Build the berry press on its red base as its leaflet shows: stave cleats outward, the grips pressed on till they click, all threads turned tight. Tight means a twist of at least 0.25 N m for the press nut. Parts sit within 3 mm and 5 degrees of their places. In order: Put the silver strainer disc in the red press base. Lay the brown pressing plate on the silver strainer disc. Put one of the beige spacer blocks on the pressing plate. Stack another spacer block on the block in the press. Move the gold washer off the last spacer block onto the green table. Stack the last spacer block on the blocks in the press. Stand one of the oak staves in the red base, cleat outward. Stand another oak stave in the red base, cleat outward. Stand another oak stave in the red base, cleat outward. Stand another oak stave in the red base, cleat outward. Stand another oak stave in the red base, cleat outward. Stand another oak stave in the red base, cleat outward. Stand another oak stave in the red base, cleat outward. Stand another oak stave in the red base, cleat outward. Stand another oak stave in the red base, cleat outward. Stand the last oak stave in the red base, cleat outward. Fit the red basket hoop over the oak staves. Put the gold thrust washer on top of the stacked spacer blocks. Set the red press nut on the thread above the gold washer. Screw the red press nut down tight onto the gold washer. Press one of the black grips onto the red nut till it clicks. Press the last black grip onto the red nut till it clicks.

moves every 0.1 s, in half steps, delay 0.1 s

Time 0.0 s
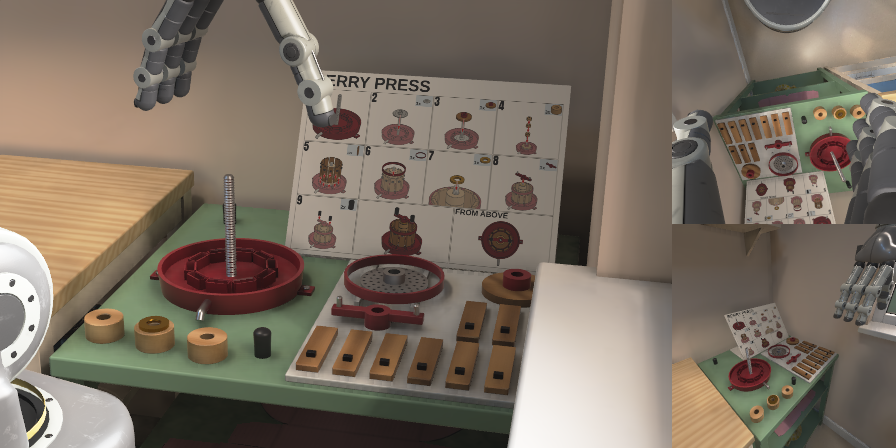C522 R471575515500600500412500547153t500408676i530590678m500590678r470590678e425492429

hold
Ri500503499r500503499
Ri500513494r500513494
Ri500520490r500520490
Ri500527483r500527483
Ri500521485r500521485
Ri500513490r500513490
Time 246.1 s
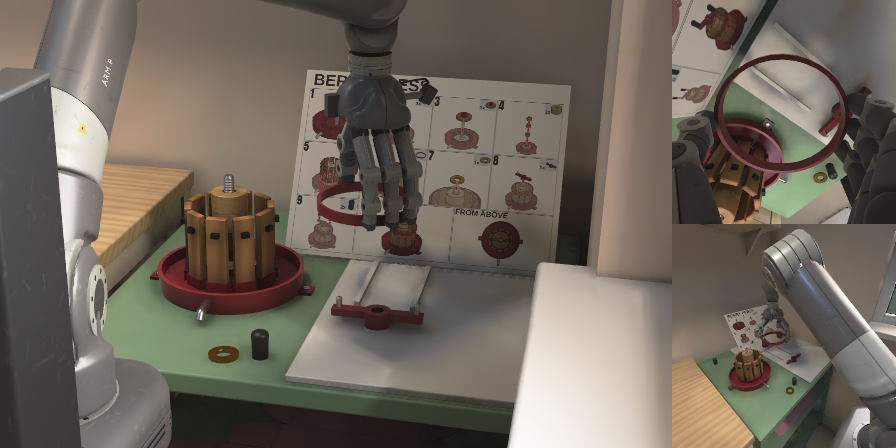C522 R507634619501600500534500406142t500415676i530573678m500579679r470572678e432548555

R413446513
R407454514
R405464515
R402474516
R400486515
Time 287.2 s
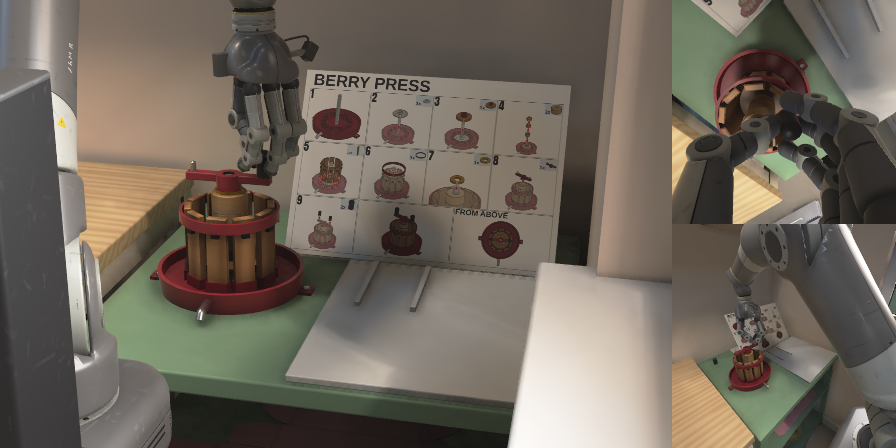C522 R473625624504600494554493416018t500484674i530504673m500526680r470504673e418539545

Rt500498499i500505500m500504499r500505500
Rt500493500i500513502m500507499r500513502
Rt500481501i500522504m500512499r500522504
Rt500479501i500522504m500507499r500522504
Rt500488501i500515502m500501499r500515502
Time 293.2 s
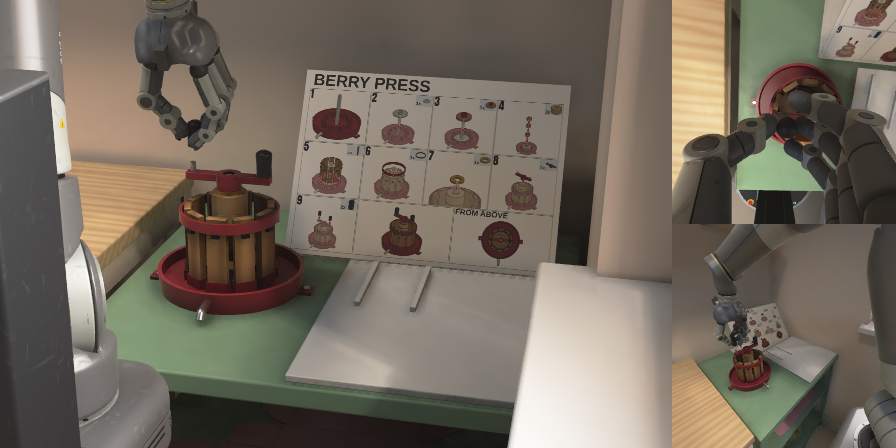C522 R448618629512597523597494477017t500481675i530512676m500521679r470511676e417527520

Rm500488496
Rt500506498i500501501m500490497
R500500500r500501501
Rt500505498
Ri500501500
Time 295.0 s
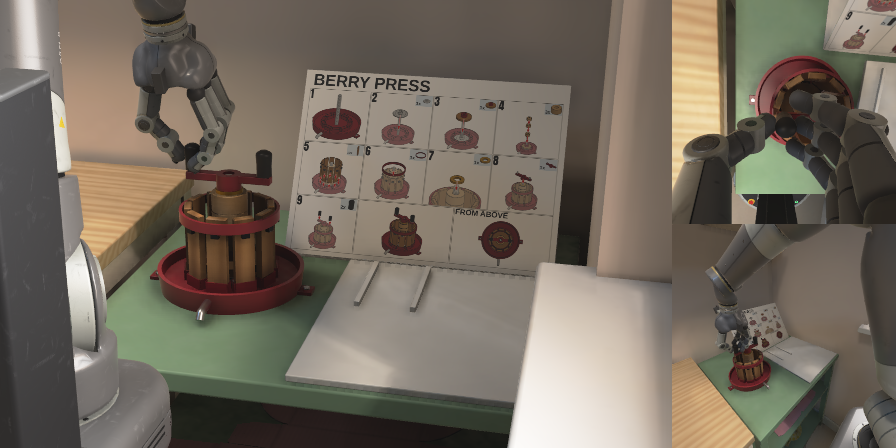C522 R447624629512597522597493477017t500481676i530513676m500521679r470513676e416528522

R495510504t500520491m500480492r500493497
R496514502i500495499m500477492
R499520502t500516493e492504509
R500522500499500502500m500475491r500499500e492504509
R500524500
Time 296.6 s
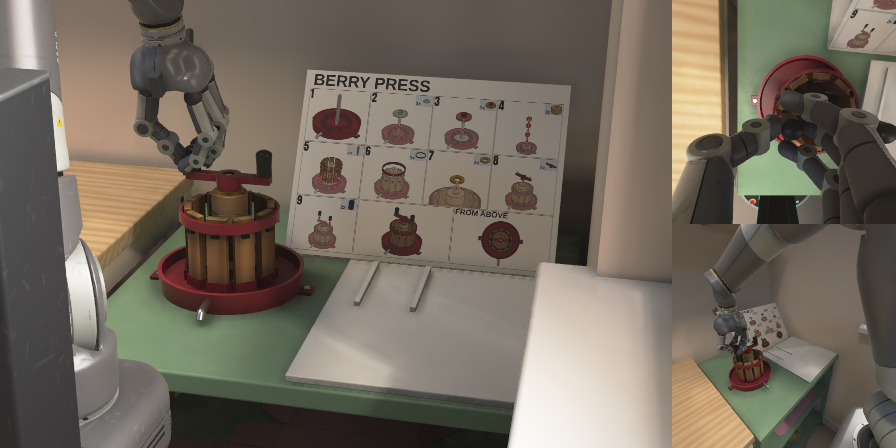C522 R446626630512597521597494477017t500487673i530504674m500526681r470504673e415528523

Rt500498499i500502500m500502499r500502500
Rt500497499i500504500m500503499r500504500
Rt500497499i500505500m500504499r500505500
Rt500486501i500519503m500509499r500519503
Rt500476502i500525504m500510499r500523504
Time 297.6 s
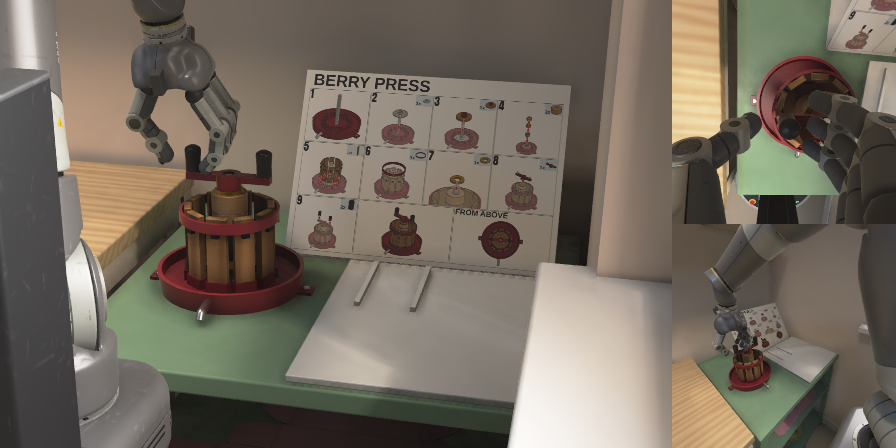C522 R446625630512597522597494477051t500462676i530534678m500536679r470534678e415528523

R501470498i500501500
R501442494r500501500
R503432472495500504500
R508436449490500505500
R512442430486500508500
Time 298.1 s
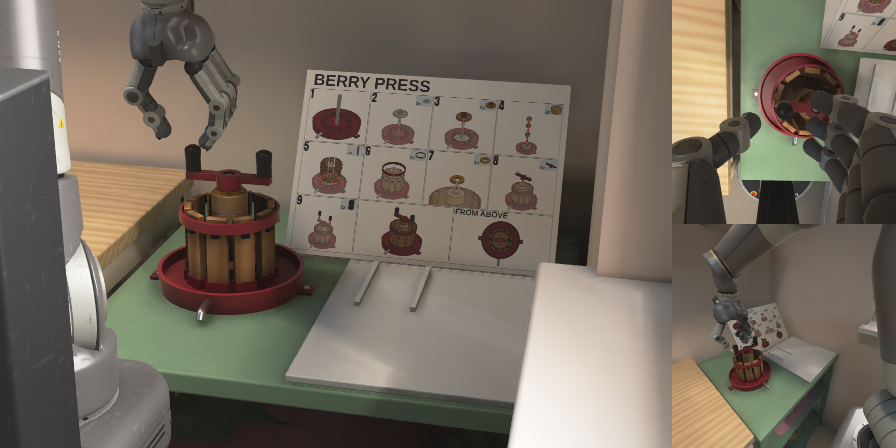C522 R447611624510598519597495477050t500462676i530535678m500535678r470535678e418526516

R512448418483500509500
R512458409483500509500
R513470408481500508500
R514488406481500508500
R512506414483500509500
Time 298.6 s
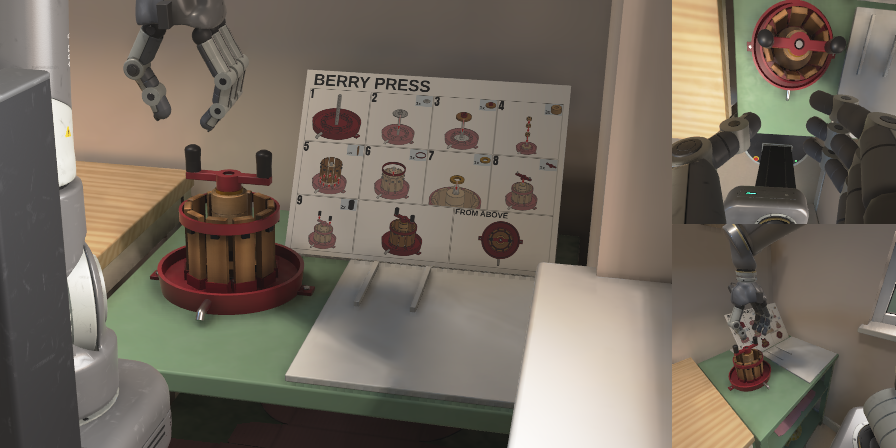C522 R450602599502600505597499478050t500462676i530535678m500535678r470535678e425522500

R507510446488500504500
R502506480
hold
R500500500
hold
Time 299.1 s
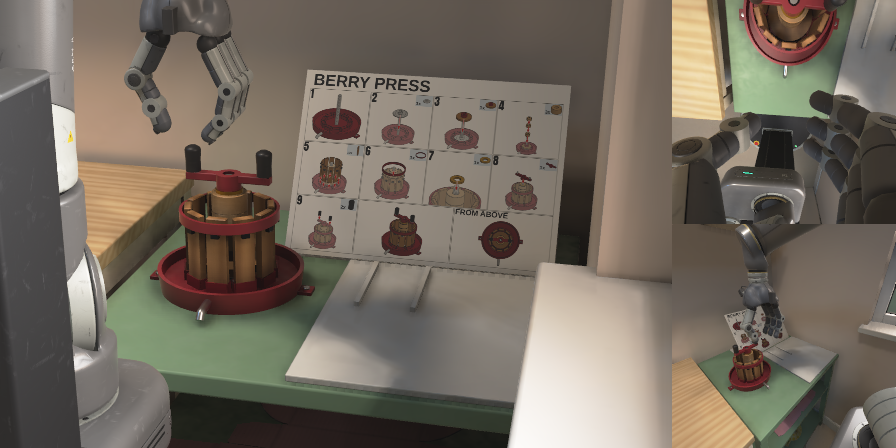C522 R451603592500600500597500478050t500462676i530535678m500535678r470535678e426522497

hold
hold
hold
hold
hold
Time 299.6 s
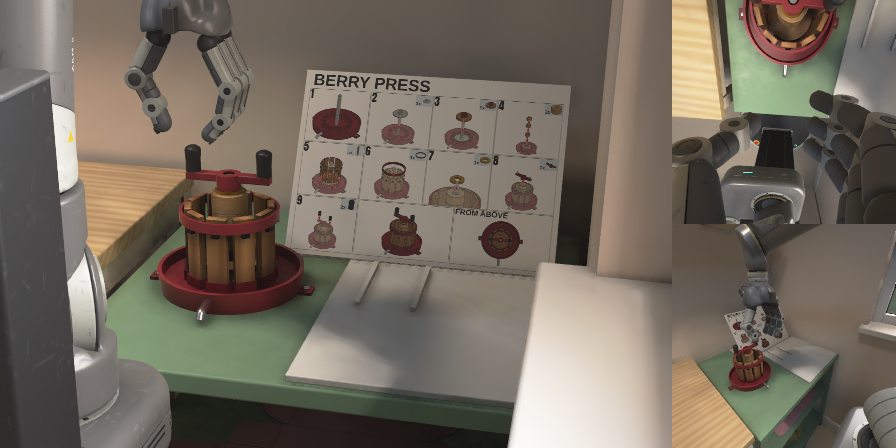C522 R451603592500600500597500478050t500462676i530535678m500535678r470535678e426522497

hold
hold
hold
hold
hold
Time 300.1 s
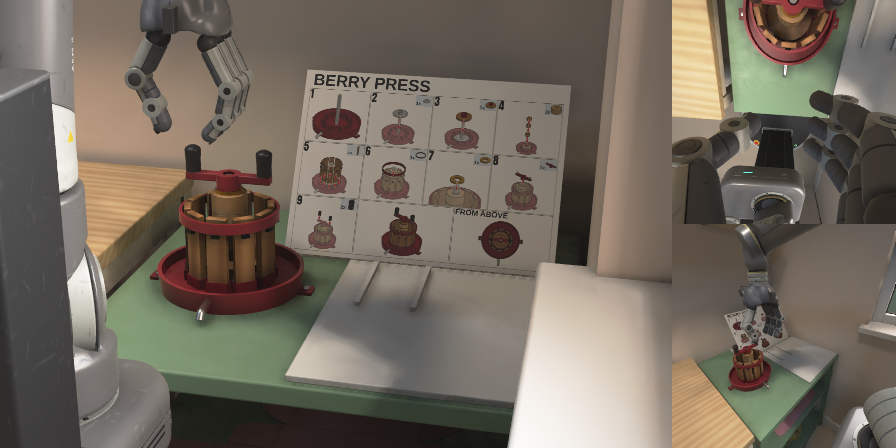C522 R451603592500600500597500478050t500462676i530535678m500535678r470535678e426522497

done
